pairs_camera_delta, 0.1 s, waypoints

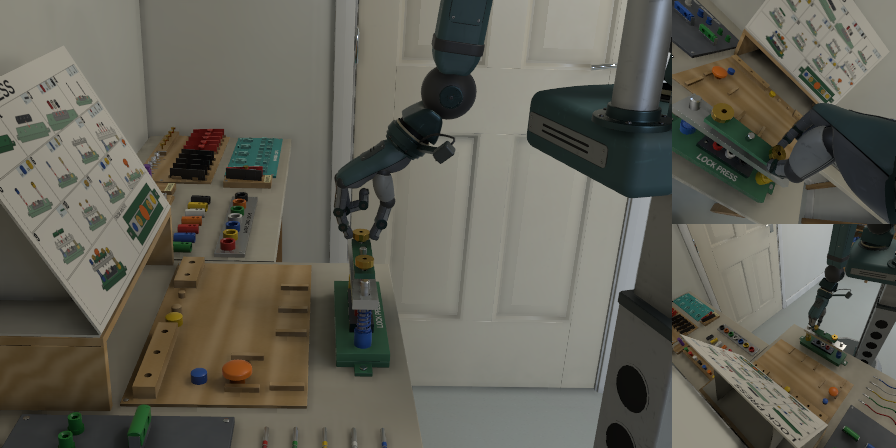R 36 10 1134, -3 93 37, -100 -4 3, 12, tips 16 27 124, 15 64 125, 6 45 63. Base. Camera 558, 3 -93 -37

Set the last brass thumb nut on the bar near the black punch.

position x=+0 y=+0 z=+0 rotation rx=+0.2 ry=+0.4 rz=-0.1 grip=+9 thumb thumb_x=+0 thumb_y=-6 thumb_z=+0 index index_x=+0 index_y=+8 index_z=+0 middle middle_x=+0 middle_y=+0 middle_z=+6 | base forward=+1 left=+0 turn_left=+0.0
